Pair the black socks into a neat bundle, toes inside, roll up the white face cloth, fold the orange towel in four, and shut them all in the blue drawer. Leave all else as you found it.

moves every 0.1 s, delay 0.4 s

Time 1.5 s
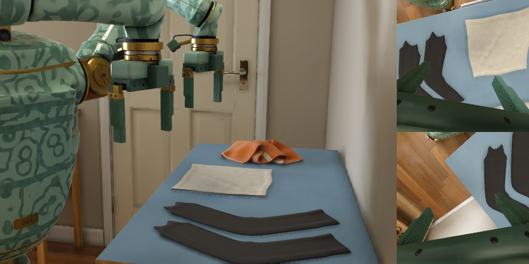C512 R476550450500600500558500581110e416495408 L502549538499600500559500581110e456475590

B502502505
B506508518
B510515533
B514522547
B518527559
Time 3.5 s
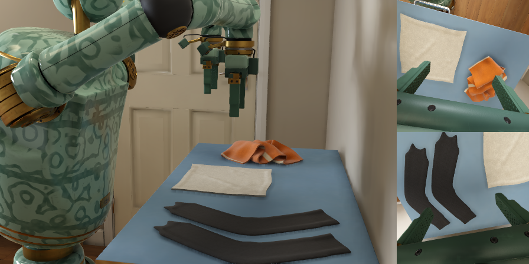C512 R522550516500600500518500598110e485495453 L508549607499600500519501598110e444475635

hold
R513509487499501499488 L500500500500500500489
R526519473498502498477 L499499500500500500477
R531523467498503497500
R531523468498503497488 L500499499500500500489
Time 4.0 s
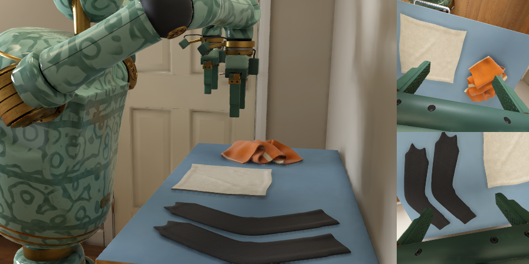C512 R522550516499600500518500598110e485495453 L508549607499600500519501598110e444475635

R531522469498503497500 L499500500
R531523469497503497488 L499500500500500500489
R531523468497503497500
R531523468497503496488 L500499500500500500488
R531523468498503496500
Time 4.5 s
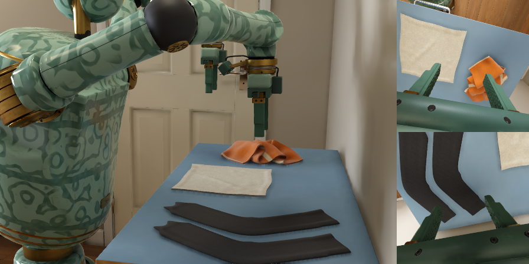C512 R537562500504600496523503597075e488502447 L508549607499600500519501598076e444475635

R531522468498502497489 L499500500500500500489
R531522469497502497500 L499500500
R529521471497503497500
R518513482
R506504494
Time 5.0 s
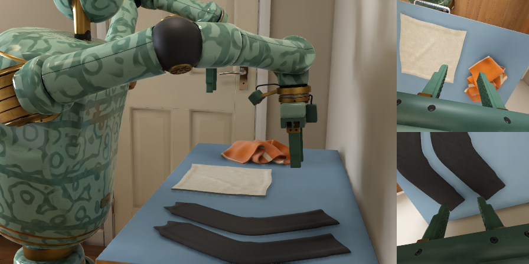C512 R554575483508599492528506596040e491511446 L508549607499600500519501598042e444475635

hold
R500498501500500499500
R500499500
L500500500
L499502501499500500500
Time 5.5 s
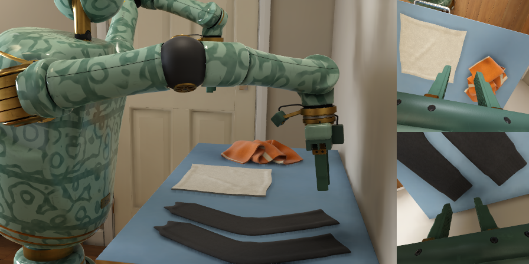C512 R562581475510599489531507595040e493517448 L508549607499600500519501598042e444475635

L498504502497500500500
L498507503495501500500
L498510503494501501500e499517517
L497513502492501501500e500522520
L497517501491502501500e500526521
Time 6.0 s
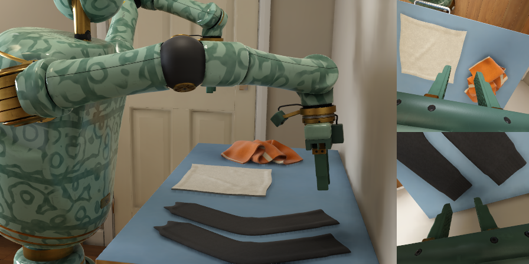C512 R563581475511599489531507595040e492517447 L508550607499600497519503598042e444476636

L496520499490503502500e502530522
L496523495488505502500e504535523
L497526491487506502500e506540523
L496529486487507503500e510544521
L497530479486509503500e514549519
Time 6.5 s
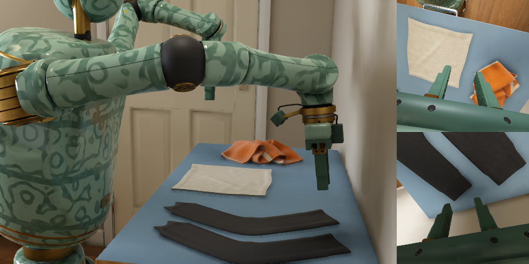C512 R563581475511599489531507595040e493517447 L506558607496598482522518596042e444489647

L499528473486511502500e519551515
L502525467486512501500e523552510
L506521462486512500500e528553504
L510515456486513498500
L512510451487515497500e538549491
